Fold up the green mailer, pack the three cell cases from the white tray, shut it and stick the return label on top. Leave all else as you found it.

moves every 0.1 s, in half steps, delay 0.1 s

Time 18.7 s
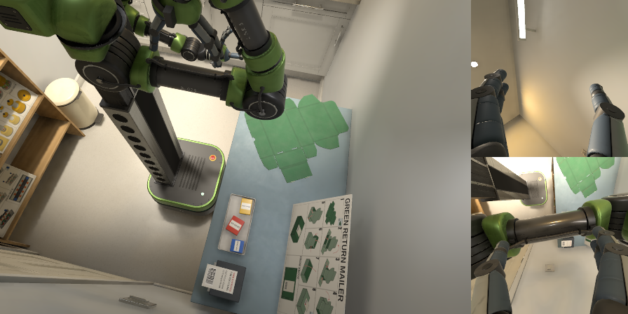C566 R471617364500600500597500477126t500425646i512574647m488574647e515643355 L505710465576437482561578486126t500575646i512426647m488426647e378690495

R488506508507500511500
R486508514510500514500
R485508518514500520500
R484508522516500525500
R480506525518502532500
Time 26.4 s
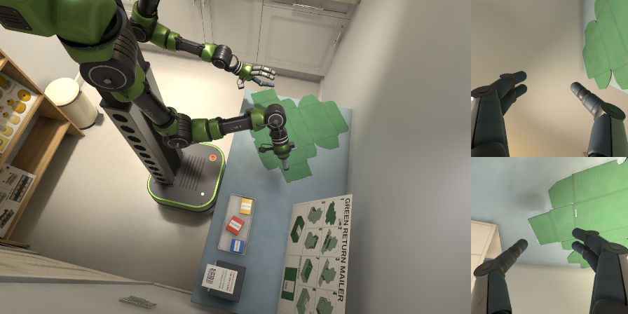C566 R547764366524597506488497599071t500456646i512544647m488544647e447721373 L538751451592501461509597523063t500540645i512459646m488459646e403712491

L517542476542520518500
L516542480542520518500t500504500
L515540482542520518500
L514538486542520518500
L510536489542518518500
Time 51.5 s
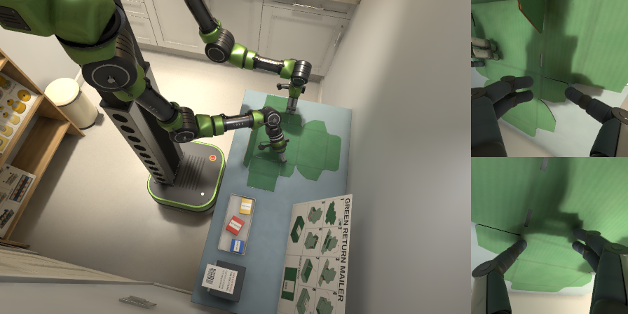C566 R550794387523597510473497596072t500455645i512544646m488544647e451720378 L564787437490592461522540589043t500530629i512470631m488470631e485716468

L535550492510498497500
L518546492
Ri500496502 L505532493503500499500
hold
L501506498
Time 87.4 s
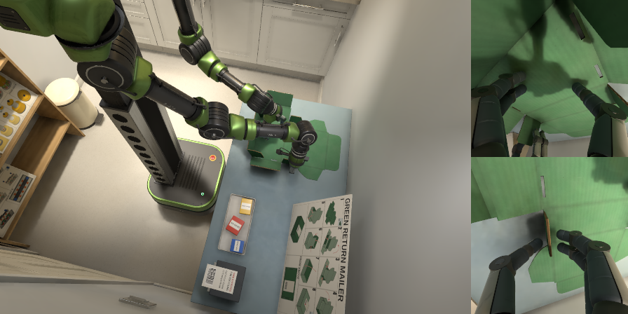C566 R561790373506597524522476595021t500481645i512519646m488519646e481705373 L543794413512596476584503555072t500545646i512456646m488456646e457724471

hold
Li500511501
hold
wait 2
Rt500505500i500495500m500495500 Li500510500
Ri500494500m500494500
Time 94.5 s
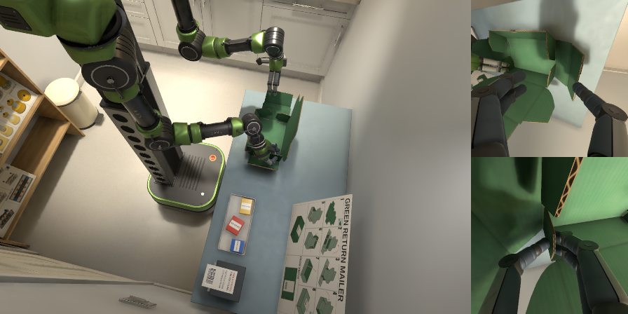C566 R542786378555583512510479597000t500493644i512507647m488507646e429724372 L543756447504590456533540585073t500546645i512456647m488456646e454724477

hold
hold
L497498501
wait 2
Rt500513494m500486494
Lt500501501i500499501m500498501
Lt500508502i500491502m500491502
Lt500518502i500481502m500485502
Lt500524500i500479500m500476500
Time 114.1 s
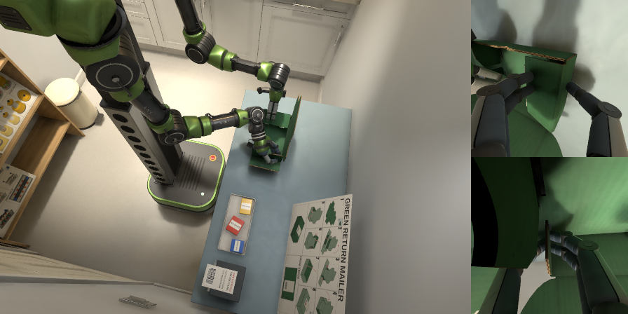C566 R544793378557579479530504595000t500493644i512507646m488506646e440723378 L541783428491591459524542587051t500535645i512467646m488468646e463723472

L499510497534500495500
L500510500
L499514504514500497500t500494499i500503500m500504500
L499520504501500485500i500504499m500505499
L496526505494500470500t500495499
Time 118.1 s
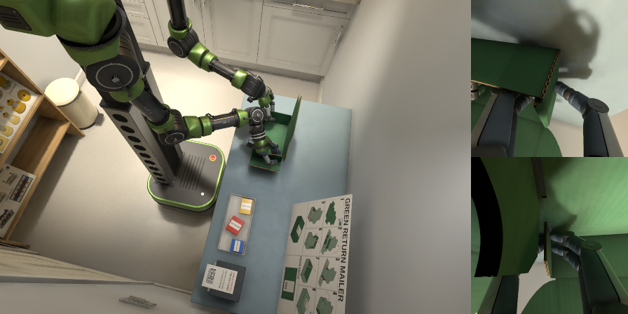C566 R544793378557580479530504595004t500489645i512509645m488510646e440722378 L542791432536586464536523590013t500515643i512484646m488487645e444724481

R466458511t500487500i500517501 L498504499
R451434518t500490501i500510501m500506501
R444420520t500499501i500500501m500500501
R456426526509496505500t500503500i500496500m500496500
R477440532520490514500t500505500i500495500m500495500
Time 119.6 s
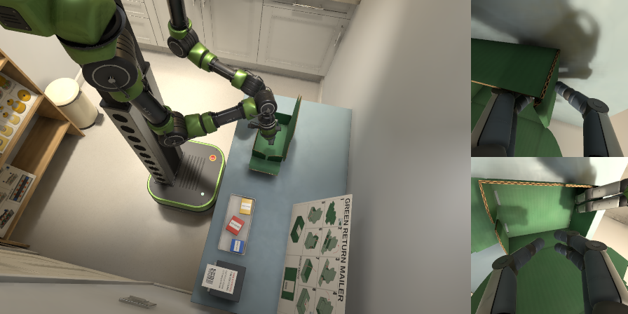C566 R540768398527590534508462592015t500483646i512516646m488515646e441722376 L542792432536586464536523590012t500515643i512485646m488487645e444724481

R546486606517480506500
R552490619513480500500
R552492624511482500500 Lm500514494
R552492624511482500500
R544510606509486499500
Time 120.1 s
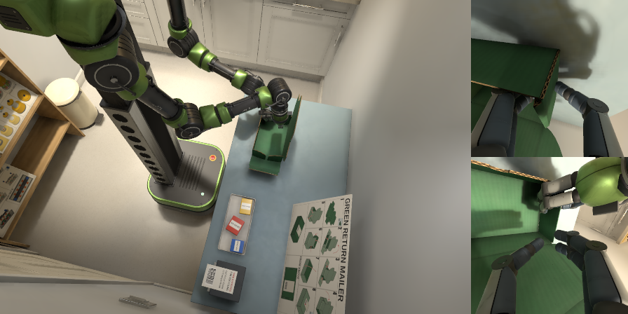C566 R549766419518586547498452588016t500483646i512516646m488516646e455718381 L542792432536586464536523590012t500515643i512485645m488487645e444724481

R529536577
R515544546
R505532521503498499500 Lt500491498m500514493
hold
hold
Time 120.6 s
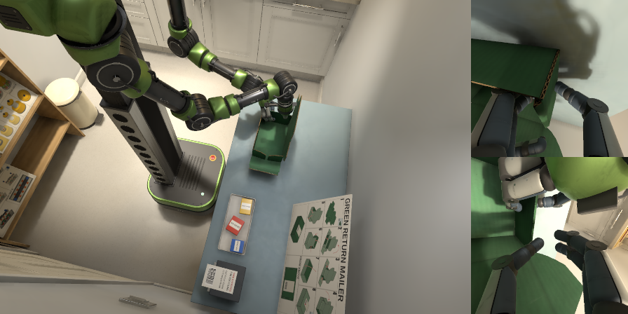C566 R554771432516585551493449586016t500483646i512516646m488516646e464714387 L542792432536586464536523590012t500515643i512485645m488487645e444724481

hold
hold
R498500499
R496500499
R494500500
hold
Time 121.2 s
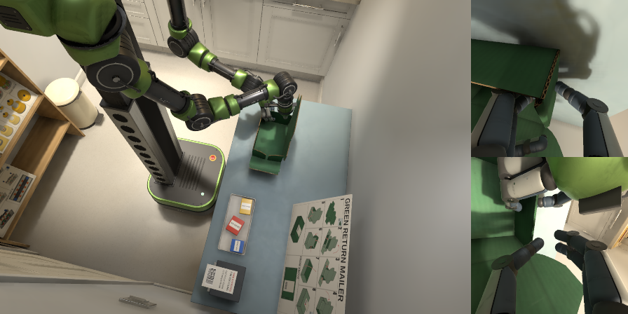C566 R554772432516584551493449586016t500483646i512516646m488516646e464714387 L542792432536586464536523590012t500515644i512485645m488487645e444724481

hold
hold
R498508499
R499518497500498500500
R496524492
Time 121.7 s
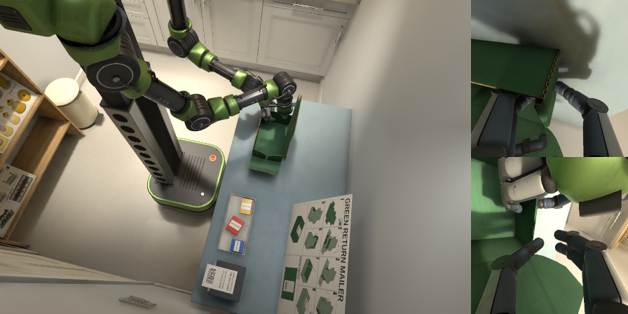C566 R554772432516584551493449586016t500483646i512516646m488516646e463714387 L542792432536586464536523590012t500515644i512485645m488487645e444724481

R495526485
R494526483
R494530483
R493536485
R490544486t500493503
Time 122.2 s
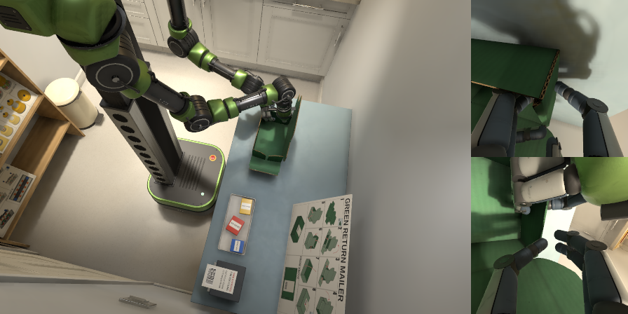C566 R554776430516584552492449586009t500490642i512516646m488516646e463714386 L542792432536586464536523590011t500515644i512486645m488488644e444724481

R491542490t500488504
R489540494t500483507
R488534498t500478509 Li500506497
Rt500473511 Lt500488497i500505498m500511495
Rt500469512
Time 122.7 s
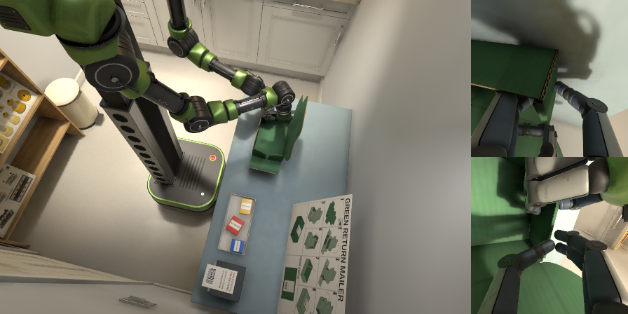C566 R554779428517584552492449585000t500499637i512516646m488516646e463714385 L542792432536586464536523590005t500514644i512492643m488492642e444724481

Rt500465512
Rt500462512
Rt500460512 Lt500489496
Rt500457511
Rt500456510
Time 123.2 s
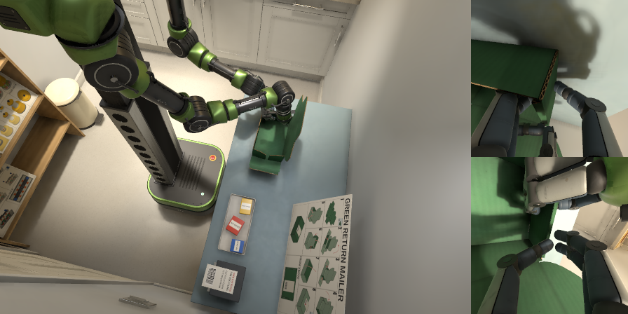C566 R554779428517584552491449585002t500497639i512516646m488516646e463714385 L542792432536586464536522591005t500514644i512491644m488492643e444724481

Rt500455510
Rt500455509
hold
Rt500456509
hold
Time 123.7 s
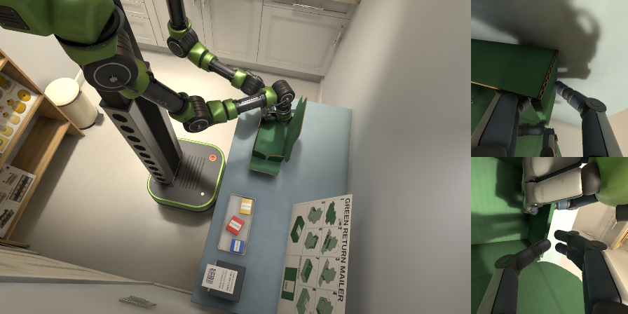C566 R554778429517584552491449585005t500494640i512516646m488516646e463714385 L542792432536586464536522590005t500514644i512491644m488492643e444724481

Lt500486494i500508497m500514493
R491528501 Lt500482492i500511496m500517491
R493518506 Lt500481491i500511495m500517490
R495508509 Lt500480491i500512494m500519490
R496500511
R500484517
R503468520
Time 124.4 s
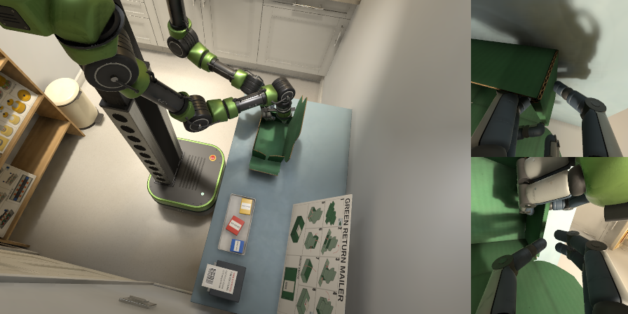C566 R554776430516584552492449586013t500485644i512516646m488516646e463714386 L542792432536586464536522590004t500513644i512492644m488492644e444724481

R503450514
R498436495500502500500t500471500i500506500m500506500
R480438456503506499500t500488497i500515500m500515500
R460450417503512499500t500502496i500522500m500522500
R444468386503514499500t500509497i500519500m500519500
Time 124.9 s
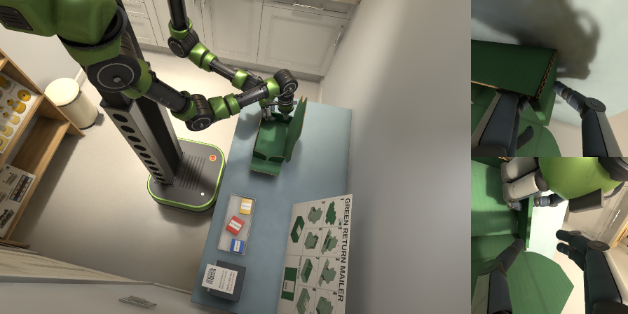C566 R554767431516584551493449586055t500449648i512521646m488521646e463714387 L543792431536586464536523590004t500512644i512491644m488492644e444724481

R438476373504516500500t500508499
R438480366504516500500t500505500
R438480366504516500500
R438480368504516501500
R438480368502518501500
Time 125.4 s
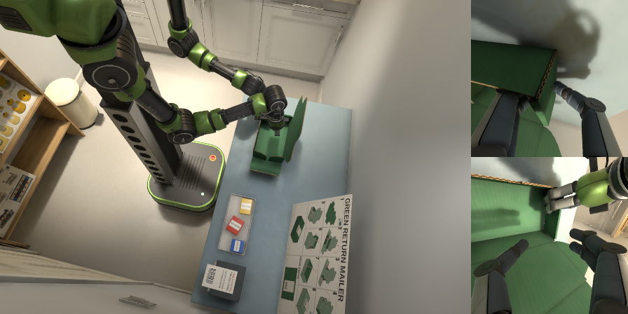C566 R543761407522583551502447585064t500458645i512539646m488539646e448721376 L542792431536586464536523590004t500512644i512491644m488492644e444724481

R438480368502518501500
R438484368504516500500
R444504373508510501500
R449530377513506500500 Lm500520489
R457548380515502501500
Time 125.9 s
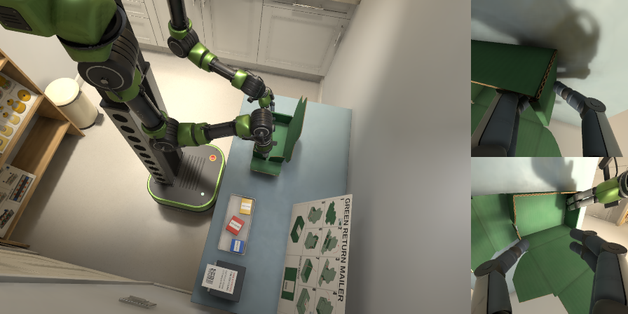C566 R532758381527581552511444582064t500459645i512539646m488540646e434724371 L542792431536586464536523590004t500512644i512491644m488492644e444724481

R459558380516500502500
R461560381516498502500
R459560380516498502500
R459560380516498502500
R460556387516498502500
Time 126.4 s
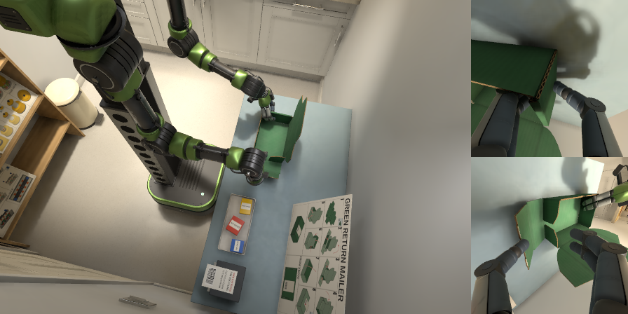C566 R524769358526575561511435575064t500459645i512539646m488540646e431724368 L542792431536586464536523590004t500512644i512491644m488492644e444724481

R470542419
hold
hold
hold
hold
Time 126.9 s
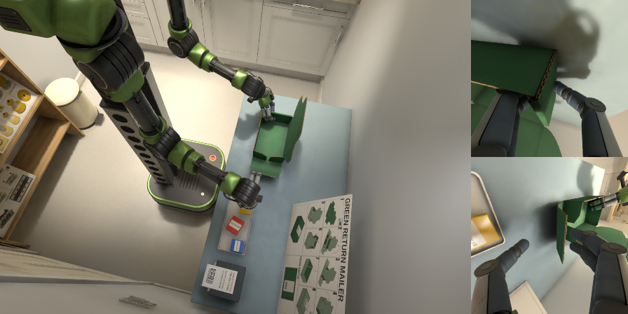C566 R519776343525570567511429570064t500459645i512539646m488540646e434723364 L542792431536586464536523590004t500512644i512491644m488492644e444724481

hold
hold
hold
hold
R499498502
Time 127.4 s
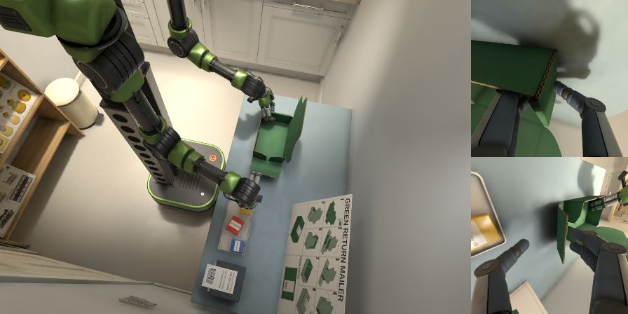C566 R519776343525571566511430570064t500459645i512539646m488540646e434723365 L542792431536586464536523590004t500512644i512491644m488492644e444724481

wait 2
R506534502493498502500 Li500512495m500521488
R514564509489498502500
R521556542500496500500
R527522578517496495500
R528490604531496490500
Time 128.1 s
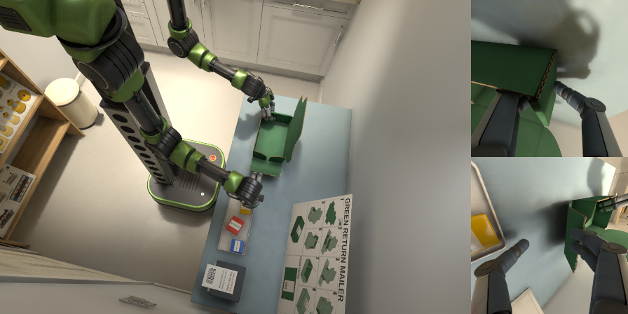C566 R521784346524572565511431572064t500459645i512539646m488540646e435723364 L542792431536586464536523590004t500512644i512491644m488492644e444724481

R529478617538496489500
R528482621538496490500
R527492617535498492500
R522498597523498496500
R515498576509500499500
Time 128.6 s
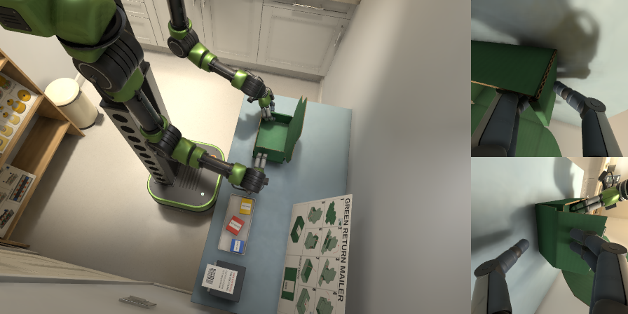C566 R527781368526553581505416554064t500459645i512540646m488540646e435723366 L542792431536586464536523590004t500512644i512491644m488492644e444724481

R508496558499500504500
R505494549492502505500i500501501
R506494541486502508500
R507494532482502508500
R509496529477502511500
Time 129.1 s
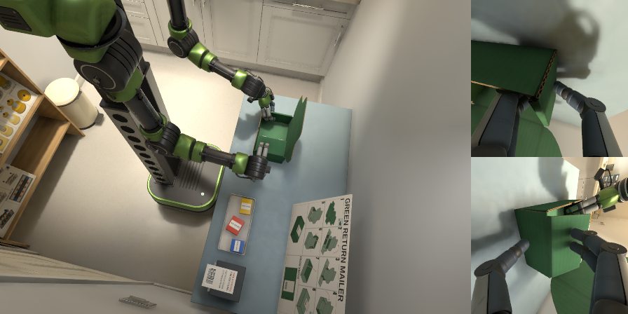C566 R529780379525556579507418556064t500459645i512540647m488540646e434724368 L542792431536586464536523590004t500512644i512491644m488492644e444724481

R507496526474502512500
R507500522472502511500t500504500i500497500m500497500
R505502517473502509500t500509499i500493499m500493500
R502504511472502507500t500514498i500489499m500489499
R501504509472502507500t500509498i500492499m500493499
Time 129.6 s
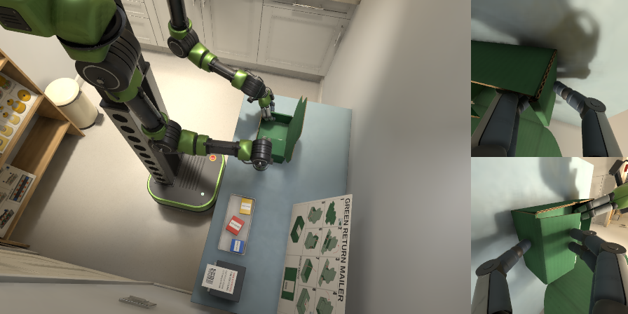C566 R530780383521570568514429569058t500462645i512538647m488536646e436723369 L542792431536586464536523590004t500512644i512491644m488492644e444724481

R501506509471500509500t500505500i500495500m500496500
R502506511473500509500m500499500
R503506510473500509500i500499500
R503506510473502509500t500504500i500498500m500498500
R501508509473502509500t500502500i500499500m500499500
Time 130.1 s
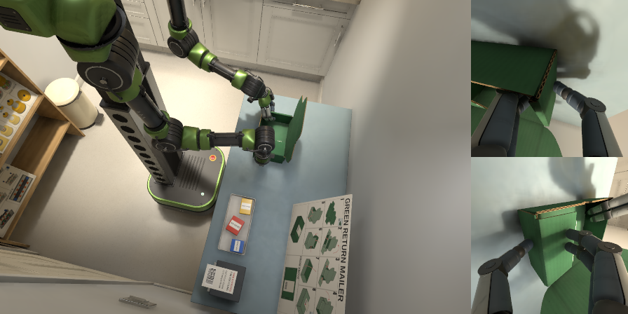C566 R531782384517583553518444581050t500465645i512533646m488531646e438723371 L542792431536586464536523590004t500512644i512491644m488492644e444724481

R501508509473500509500t500500499i500501500m500501500
R502508507472500511500m500501500
R502508507472500511500t500501500i500499500m500500501
R500510506467500514500t500506500i500495500m500496500
R499512504465500515500m500495500
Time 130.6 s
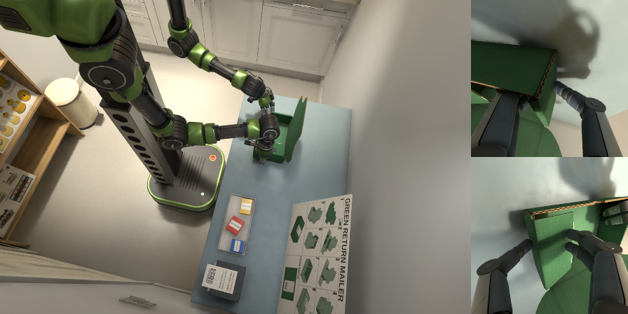C566 R531784385511592537522462590050t500466645i512533646m488532646e442722373 L542792431536586464536523590004t500512644i512491644m488492644e444724481

R499514502464500512500
R497518501468500507500t500505500i500497500m500495500
R498524499473502492500t500505500i500497500
R496528499480502473500i500496500m500496500
R496526499485502460500t500505499i500496499m500496499
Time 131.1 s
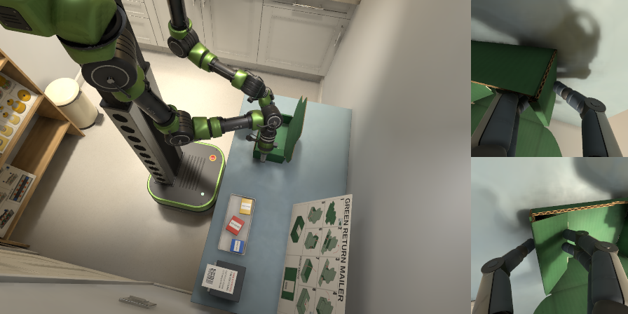C566 R531787384508598516523483596039t500471645i512528646m488526646e447721376 L542792431536586464536523590004t500512644i512491644m488492644e444724481

R494522500488500453500t500505499i500496499m500496499
R494516500488500451500t500506499i500495499m500496499
R496514500488500451500t500506499m500497500
R496510499490500462500t500507499i500495500m500497500
R496508499494498475500t500508499i500495500m500496500 Li500511495
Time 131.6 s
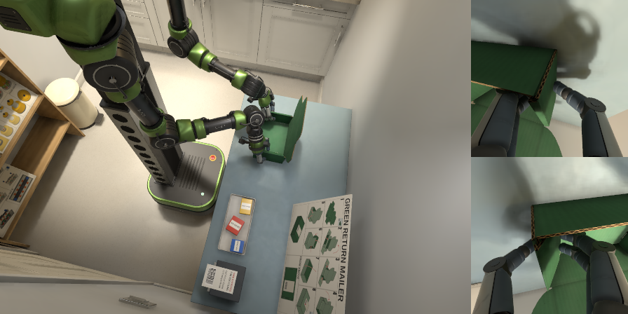C566 R531791383537593506519486597031t500475644i512523645m488521645e433724374 L542792431536586464536523590004t500512644i512491644m488492644e444724481

R497506497t500508498i500494499m500496499
R498504495499498491500t500509498i500493499m500495499
R498504493t500510498i500491499m500494499
R498504493500500496500t500510498i500490498
R498504493500500496500t500510497i500489497m500493498
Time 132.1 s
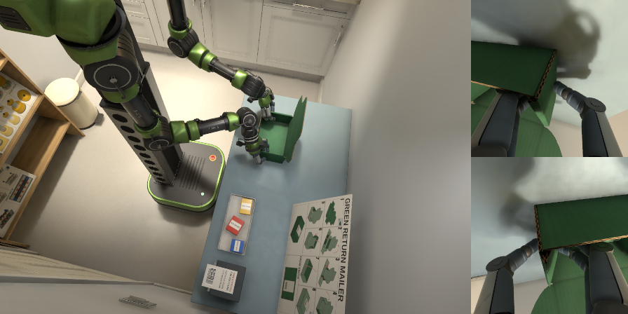C566 R531791382545589505517486598024t500479644i512522646m488518645e428724373 L542792431536586464536523590004t500512644i512491644m488492644e444724481

R498504493500500496500t500510497i500487496m500491497
Rt500510497i500486496m500490497
Rt500510497i500486496m500489497
R497502497t500511497i500486496m500488496
Rt500511496i500485495
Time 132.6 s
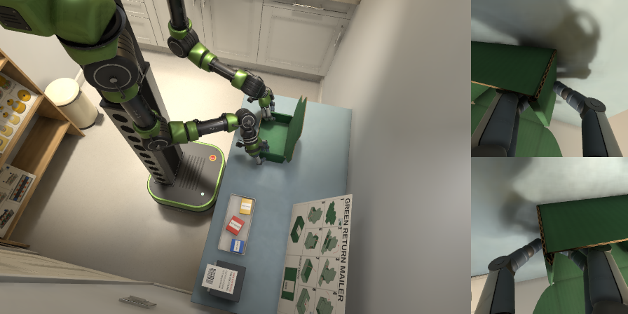C566 R531791382547588504517486598019t500482643i512520646m488517645e427724372 L542792431536586464536523590004t500512644i512491644m488492644e444724481

Rt500512496i500485495m500487495
Rt500513496i500484495m500486495
hold
Rt500514495i500483494m500485494
Rt500515494i500483493m500484493
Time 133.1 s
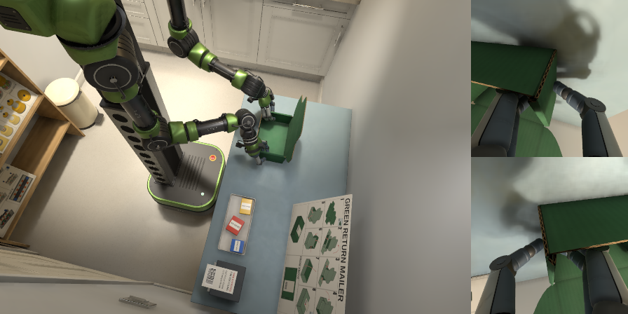C566 R531792381547588504517487598015t500484643i512518646m488515645e426724372 L542792431536586464536523590004t500512644i512491644m488492644e444724481

hold
Rt500516494i500482493m500483493
hold
Rt500517493i500482492m500482492
hold
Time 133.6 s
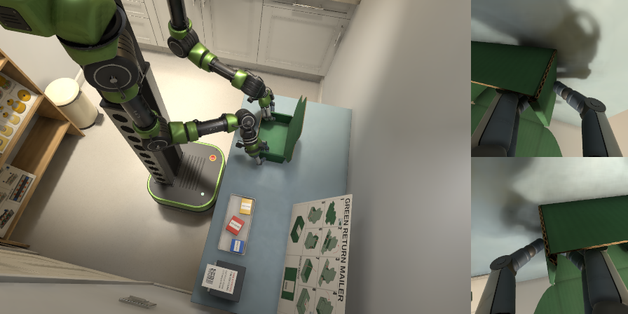C566 R531792381547588504517487598012t500485643i512515646m488513645e426724372 L542792431536586464536523590004t500512644i512491644m488492644e444724481

Rt500519492i500482492m500482491
Lt500486494i500508497m500516491
R499500502t500516494i500484493m500484493 Lt500496499i500502500m500505498
R499502502t500514495i500485494m500485493 Lt500501500i500499500m500499500
Rt500513495i500486494 Lt500502500i500498500m500498500
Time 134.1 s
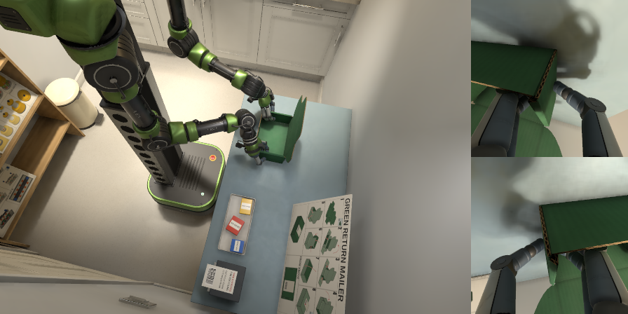C566 R531792381547588504517487598011t500485643i512515645m488513645e426724372 L542792431536586464536523590006t500513644i512490645m488491644e444724481

R499504502t500512496m500486494 Lt500503500i500497500m500497500
Lt500504500i500495500m500495500
R499506502i500487494 L496492500502498501500t500508501i500491501m500491502
Rt500511497m500487494 L490454503511490498500t500508501i500490501m500489502
Ri500487495 L483418505518486498500t500504501i500491501m500493502
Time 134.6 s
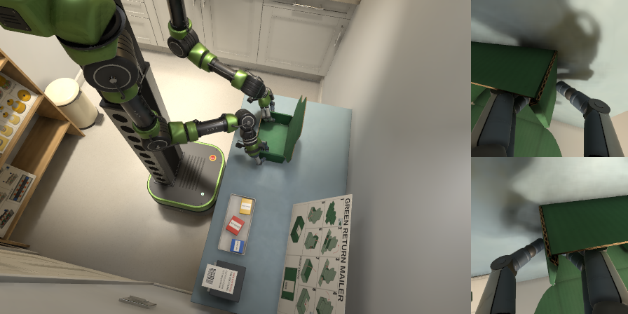C566 R531792381547588504517487598011t500485643i512515645m488513645e426724372 L542792431536586464536522591020t500520644i512482646m488483645e444724481

Ri500488495 L481406506511490504500i500494501
L480418508501498513500
L485432507492504521500
L489442500488508526500i500504500m500505500
L501452473486512527500t500501500i500505500
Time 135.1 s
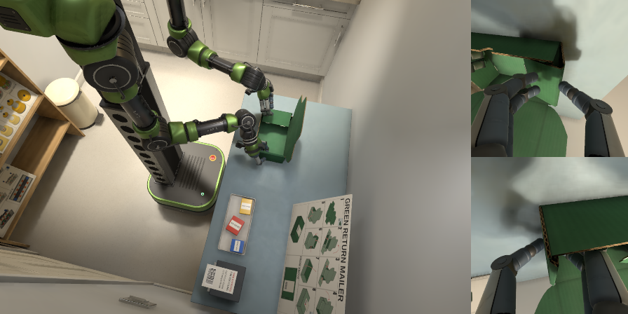C566 R531792381547588504517487598011t500485643i512514645m488512645e427724372 L539776433532590469531521593030t500523645i512474647m488478646e444724482

L510462444486516527500i500505500
L519468420486518527500i500505500m500503500
L522472410486518527500i500506500
L526472407486518527500t500495499i500504499m500503499
L523474402487518525500t500487496i500508497m500509497
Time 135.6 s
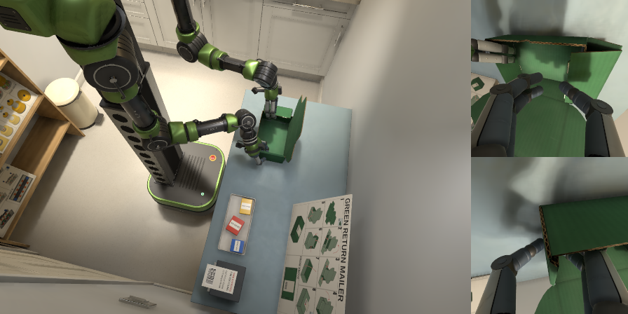C566 R531792381547588504517487598011t500485643i512514645m488512645e427724372 L541769420512590458535535587024t500524645i512482647m488484646e454724475

L512480392487518519500t500496500i500501500m500500501
L501484381489518513500t500498501m500498501
L492488371489518507500t500499500i500502500m500501500
L490490366490520505500t500490496i500509497m500507497
L488492365490520505500t500500501i500499500m500498500
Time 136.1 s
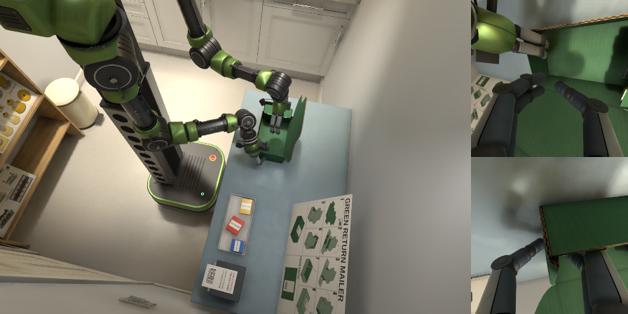C566 R531792381547588504517487598011t500485643i512514645m488512645e426724372 L542766398496587451541546579013t500516644i512486646m488487646e468721464

L488498372490518503500
L489522398493512502500
L490542430
L492540465
Rt500509497m500487494 L495524485
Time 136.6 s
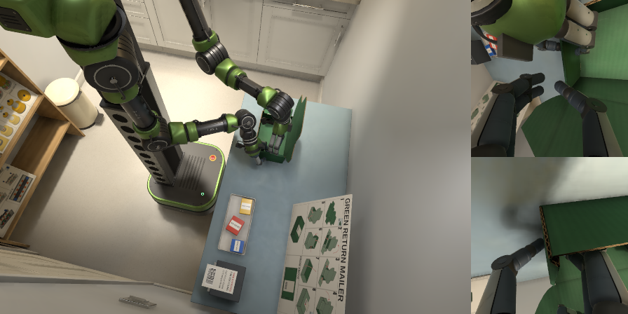C566 R531792381547588504517487598010t500486643i512514645m488512645e426724372 L540769376490585448547550572015t500517646i512484646m488484646e475717453

hold
hold
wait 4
L499498504
hold
hold
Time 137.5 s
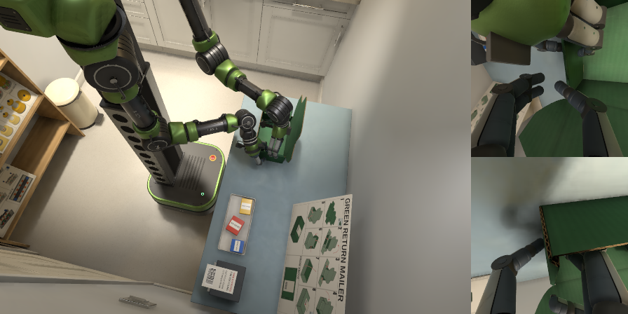C566 R531792381547588504517487598010t500486643i512514645m488512645e426724372 L540771375490585448547550572016t500517646i512484646m488484646e476716452

L499500502
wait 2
L499500502
L499510502
L499520504500502500500
L499526508
L500528513
